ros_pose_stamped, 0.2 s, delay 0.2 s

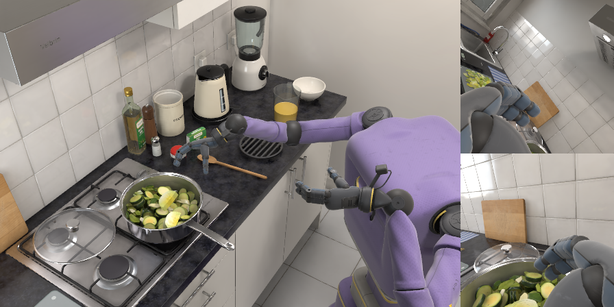R 724 -236 1120, 43 61 -66, 86 -51 10, 83, tips 17 -11 104, 26 91 107, 7 91 107. L 450 141 1335, 38 -92 -7, -92 -38 7, 83, tips 17 11 104, 26 -92 107, 7 -92 107. Camera 849 1027 2173, -16 -77 -62, -98 20 -1
right_pose: {position: {x: 0.7238, y: -0.2359, z: 1.1201}, orientation: {x: -0.782, y: -0.469, z: -0.375, w: 0.164}}
right_gripper: {position: 0.0826}
right_thumb: {thumb_x: 0.0167, thumb_y: -0.0108, thumb_z: 0.1042}
right_index: {index_x: 0.0263, index_y: 0.0914, index_z: 0.1068}
right_middle: {middle_x: 0.0072, middle_y: 0.0914, middle_z: 0.1068}
left_pose: {position: {x: 0.4499, y: 0.1410, z: 1.3347}, orientation: {x: 0.622, y: -0.387, z: 0.552, w: 0.399}}
left_gripper: {position: 0.0826}
left_thumb: {thumb_x: 0.0167, thumb_y: 0.0108, thumb_z: 0.1042}
left_index: {index_x: 0.0263, index_y: -0.0917, index_z: 0.1066}
left_middle: {middle_x: 0.0072, middle_y: -0.0917, middle_z: 0.1066}

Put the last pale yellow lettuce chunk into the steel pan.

right_pose: {position: {x: 0.7002, y: -0.2573, z: 1.1335}, orientation: {x: -0.774, y: -0.477, z: -0.379, w: 0.174}}
right_thumb: {thumb_x: 0.0168, thumb_y: -0.0108, thumb_z: 0.1043}
right_index: {index_x: 0.0263, index_y: 0.0909, index_z: 0.1066}
right_middle: {middle_x: 0.0072, middle_y: 0.0917, middle_z: 0.1069}
left_pose: {position: {x: 0.4500, y: 0.1409, z: 1.3347}, orientation: {x: 0.622, y: -0.387, z: 0.552, w: 0.398}}
